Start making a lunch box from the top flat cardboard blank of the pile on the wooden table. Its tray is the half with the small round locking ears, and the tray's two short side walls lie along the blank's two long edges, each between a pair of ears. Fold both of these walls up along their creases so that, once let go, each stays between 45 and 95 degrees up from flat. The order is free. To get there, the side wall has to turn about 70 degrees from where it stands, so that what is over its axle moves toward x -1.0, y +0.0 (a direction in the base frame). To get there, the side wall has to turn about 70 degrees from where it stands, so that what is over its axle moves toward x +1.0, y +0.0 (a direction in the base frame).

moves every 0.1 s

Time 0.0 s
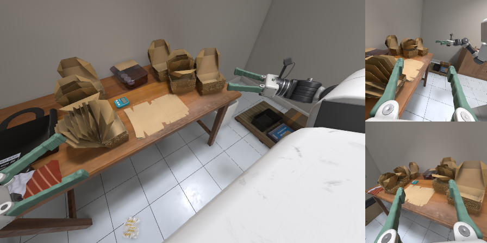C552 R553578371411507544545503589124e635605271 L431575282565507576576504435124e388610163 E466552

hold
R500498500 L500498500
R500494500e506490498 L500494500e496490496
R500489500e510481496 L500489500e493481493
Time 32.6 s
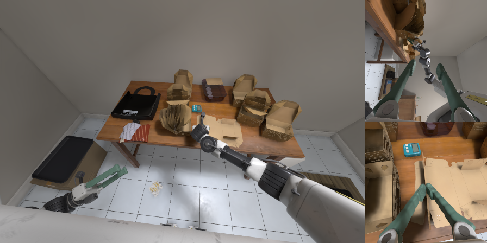C552 R534681381519570568598484489000e582615275 L434641293581491557500401485060e378607183 E506552

R500512501
hold
hold
hold
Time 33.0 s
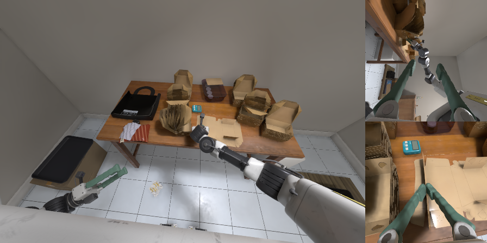C552 R534683381519571568598484489000e580615275 L434641293582491557500401485060e378607183 E506552

hold
R500504501500500499500
R500506501
R500504501500500499500
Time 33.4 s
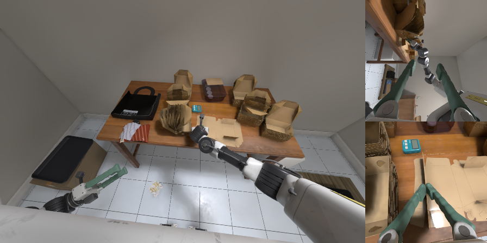C552 R534685381520570568598483489000e580615275 L434641293582491557500401485060e378607183 E506552

hold
hold
R500500500
R500500500500500500516
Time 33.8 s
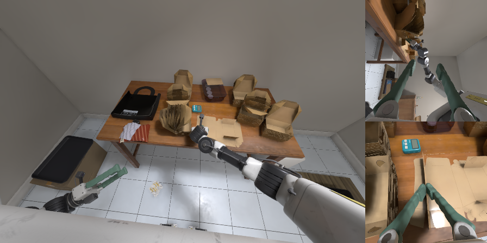C552 R534685382520570568598482489000e579615276 L434641293582491557500401485060e378607183 E506552

hold
hold
hold
hold
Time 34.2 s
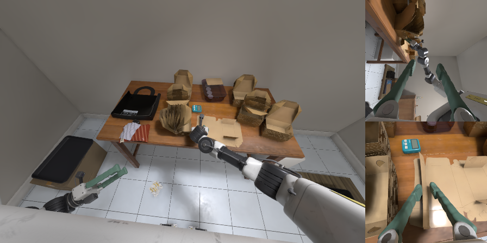C552 R534685382521570568598482489022e579615276 L434641293582491557500401485060e378607183 E506552

hold
R499501500500500502500e499503495
R497503499501500506500
R494504498501500511500
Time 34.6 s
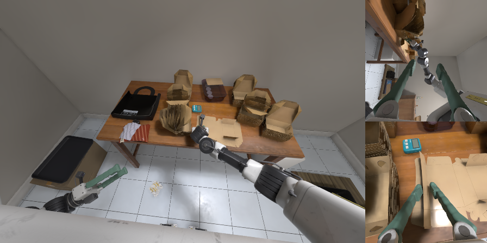C552 R533686381516571568599489489022e579616274 L434641293581491557500401485060e378607183 E506552

R493501499502500515500
R492498501502500517500
R491499501502500515500
R490501501502500513500
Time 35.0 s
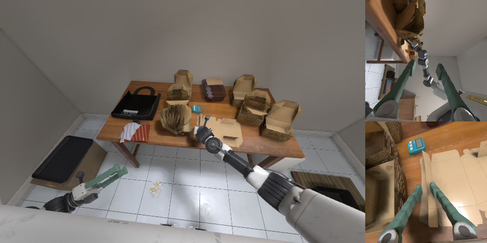C552 R529686381500571570599512488022e582620267 L434641293582491557500401485060e378607183 E506552

R491505501502499510500
R493506501501499507500
R495507500
R497505500
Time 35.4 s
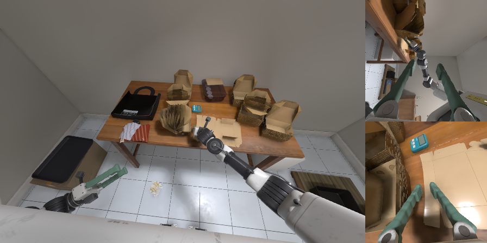C552 R526688382493570571597521489022e581622265 L434641293582491557500401485060e378607183 E506552

R500501500
R504494500
R509484499500501500500
R514473499500503499500
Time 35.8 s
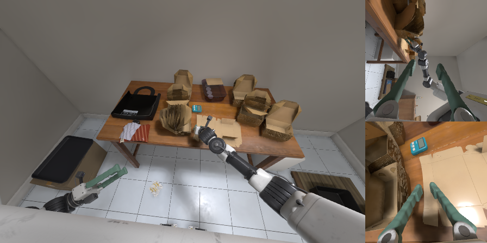C552 R529683381494570571597521488022e584622264 L434641293582491557500401485060e378607183 E506552

R520463498499508496500e511498501
R525458498498512493500e508493510
R526456497497516491500
R525459497497518491500
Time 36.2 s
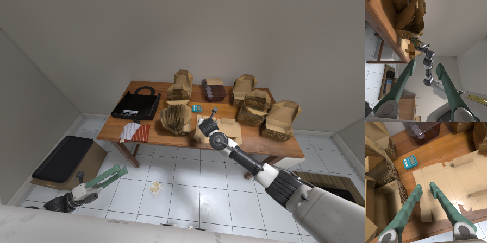C552 R540665380515572568595510469022e589619269 L434641293582491557500401485060e378607183 E506552

R521467497497516492500
R517474498497512493500
R512480499498509495500
R508487499499506497500
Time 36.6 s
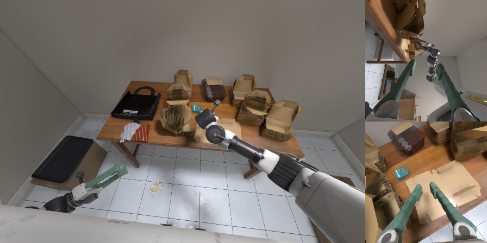C552 R546654379531572562589501454022e590610280 L434641293581491557500401485060e378607183 E506552

R504494499499503498500
hold
R500500501
hold
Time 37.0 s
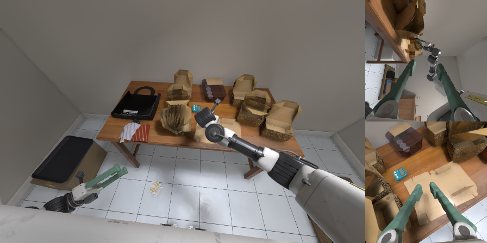C552 R547654379533572561588500452022e590608282 L434641293581491557500401485060e378607183 E506552

hold
hold
hold
hold
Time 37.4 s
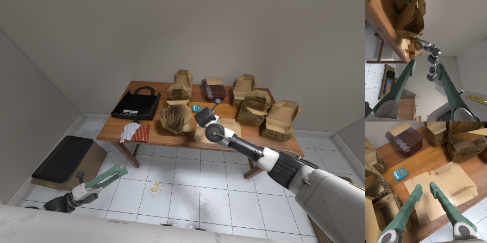C552 R547654379533572561588500452022e590608282 L434641293582491557500401485060e378607183 E506552

hold
hold
hold
hold
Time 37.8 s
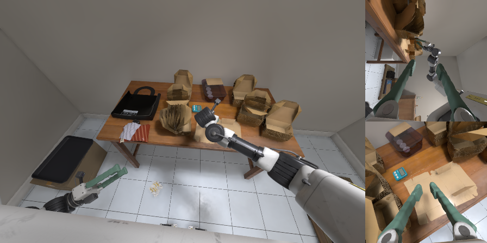C552 R547654379533572561588500452022e590608282 L434641293582491557500401485060e378607183 E506552

done
